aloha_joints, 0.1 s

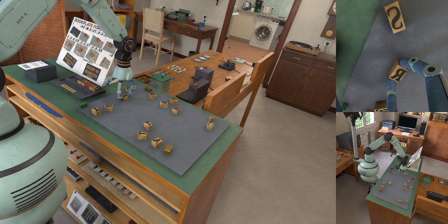R joints 93 43 96 11 43 80, -52 -539 891, 0 0 -100, -100 3 0, 93, tips 0 -111 126, 23 12 147, -22 12 147. Torso joints 276. Base. Camera -731 181 1412, 42 -75 -51, -81 -56 14
[1.623, 0.743, 1.671, 0.200, 0.745, 1.400, 0.65, 0.000, -0.111, 0.126, 0.023, 0.012, 0.147, -0.022, 0.012, 0.147, 0.276, 0.000, 0.000, 0.000]

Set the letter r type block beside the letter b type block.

[1.625, 0.728, 1.667, 0.196, 0.763, 1.403, 0.55, 0.000, -0.111, 0.126, 0.015, 0.012, 0.145, -0.015, 0.012, 0.145, 0.276, 0.000, 0.000, 0.000]
